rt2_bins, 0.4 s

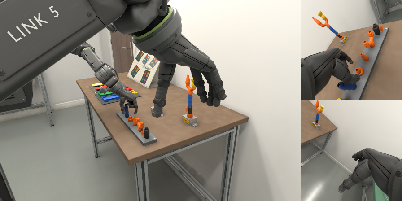R 360 -465 312, 0 0 -100, 100 0 0, 81, tips 13 -10 103, 18 89 104, 3 89 105, -11 90 102, -24 88 86. L 462 74 61, 0 0 -100, -86 50 0, 24, tips 13 -14 105, 13 -65 106, 5 -36 63, -8 -34 55, -18 -32 50. Base. Camera 178 -706 439, 42 83 -37, 88 -47 -4

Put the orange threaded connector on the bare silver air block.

0 128 128 128 128 128 128 0 128 128 128 128 128 128 128 128 128 128 128 128 128 128 128 128 128 119 128 128 128 180 128 128 128 128 128 128 128 128 128 128 128 128 128 128 128 128 128 128
